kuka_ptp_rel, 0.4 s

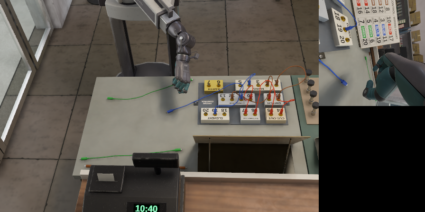R joints -40 79 37 -51 -51 26, 595 291 132, 32 -49 -81, 89 45 8, 13, tips 17 25 104, 17 70 105, 6 36 87, -8 31 78, -19 32 71. Torso joints 696. Base. Camera 1809 494 1484, -63 -15 -76, -13 99 -9

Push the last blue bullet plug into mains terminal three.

PTP_REL {A1 0.70, A2 -7.95, A3 25.8, A4 -12.70, A5 -1.13, A6 3.72}
GRIP(12.6)
